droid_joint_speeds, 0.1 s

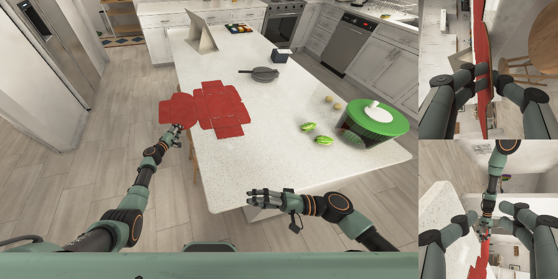R joints -38 50 124 125 -54 -99, 284 -142 123, 15 97 -18, 3 17 98, 27, tips 0 -22 145, 12 22 147, -12 22 147. L joints 18 2 58 98 -25 -101, 711 164 4, 90 -40 -17, -16 7 -99, 0, tips 0 8 145, 12 -6 146, -12 -6 146. Torso joints 807. Base. Head 0 52. Camera 128 -1 648, 62 0 -79, 0 -100 0

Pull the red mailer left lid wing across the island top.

[0.00, 0.00, 0.00, 0.00, 0.00, 0.00, 0.78, 0.000, 0.000, 0.000, 0.000, 0.000, 0.000, 0.000, 0.000, 0.000, -0.05, 0.00, 0.20, -0.31, 0.02, 0.35, 1.00, 0.000, 0.000, 0.000, 0.000, 0.000, 0.000, 0.000, 0.000, 0.000, 0.000, 0.000, 0.000, 0.00, 0.00, 0.00]
